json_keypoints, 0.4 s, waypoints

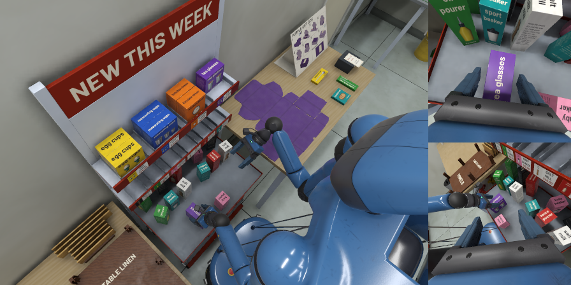R 408 -132 1050, 19 72 -66, 88 -42 -22, 79. L 411 120 783, 57 2 -82, 4 -100 0, 79. Base. Camera 191 387 2160, 28 -40 -87, -74 -67 7
{"right": {"points": [385.5, -218.7, 1129.5, 364.5, -110.8, 1060.5, 451.4, -152.7, 1039.2]}, "left": {"points": [342.3, 117.8, 882.1, 412.7, 71.0, 783.6, 408.8, 169.8, 783.4]}, "base": [0.0, 0.0, 0.000]}

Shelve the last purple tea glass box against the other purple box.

{"right": {"points": [386.3, -219.1, 1129.0, 365.2, -111.1, 1060.2, 452.1, -153.0, 1038.8]}, "left": {"points": [350.3, 118.5, 858.3, 420.1, 82.8, 759.7, 417.0, 159.5, 759.6]}, "base": [-0.1, 0.4, 0.000]}
